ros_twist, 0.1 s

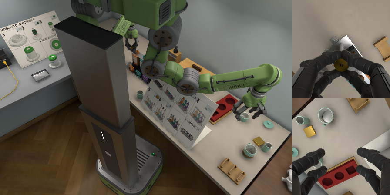R 228 -578 236, 0 0 -100, -65 76 0, 56, tips 18 -36 146, 18 36 147, -18 36 147, -18 -36 146. L 451 269 152, 0 0 -100, 59 -81 0, 0, tips 19 5 145, 18 -6 146, -18 -6 146, -18 5 146. Base. Camera -529 -537 1039, 54 38 -75, 57 -82 -1

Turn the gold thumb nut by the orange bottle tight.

right_twist: {linear: {x: 0.000, y: 0.000, z: 0.000}, angular: {x: 0.00, y: 0.00, z: 0.00}}
right_gripper: {position: 0.057}
right_thumb: {thumb_x: 0.000, thumb_y: 0.000, thumb_z: 0.000}
right_index: {index_x: 0.000, index_y: 0.000, index_z: 0.000}
right_middle: {middle_x: 0.000, middle_y: 0.000, middle_z: 0.000}
right_ring: {ring_x: 0.000, ring_y: 0.000, ring_z: 0.000}
left_twist: {linear: {x: 0.000, y: 0.001, z: 0.004}, angular: {x: 0.00, y: 0.00, z: -1.94}}
left_gripper: {position: 0.000}
left_thumb: {thumb_x: 0.000, thumb_y: 0.000, thumb_z: 0.000}
left_index: {index_x: 0.000, index_y: 0.000, index_z: 0.000}
left_middle: {middle_x: 0.000, middle_y: 0.000, middle_z: 0.000}
left_ring: {ring_x: 0.000, ring_y: 0.000, ring_z: 0.000}
cmd_vel: {linear: {x: 0.000, y: 0.000}, angular: {z: 0.00}}
